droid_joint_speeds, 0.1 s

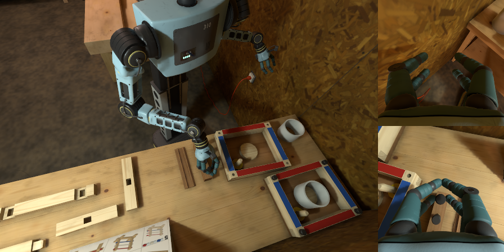R joints -7 16 -29 113 -17 -65 132, 471 -147 138, 68 -5 -73, -8 -100 -1, 0, tips 18 -5 131, 19 8 131, -19 16 131, -19 -18 131. L joints -49 1 60 113 67 -46 53, 177 586 150, 63 32 -71, 46 -89 1, 48, tips 19 32 131, 19 -32 131, -19 -32 131, -19 32 131. Torso joints 837. Base. Camera 571 -379 906, -39 32 -86, 58 81 4

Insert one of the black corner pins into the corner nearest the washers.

[0.62, -0.43, -0.16, -0.24, -0.03, -0.48, -0.15, 1.00, 0.000, 0.000, 0.000, 0.000, 0.000, 0.000, 0.000, 0.000, 0.000, 0.000, 0.000, 0.000, 0.00, 0.01, 0.00, 0.00, -0.01, 0.00, 0.01, 0.57, 0.000, 0.000, 0.000, 0.000, 0.000, 0.000, 0.000, 0.000, 0.000, 0.000, 0.000, 0.000, -0.001, 0.000, 0.000, 0.00]
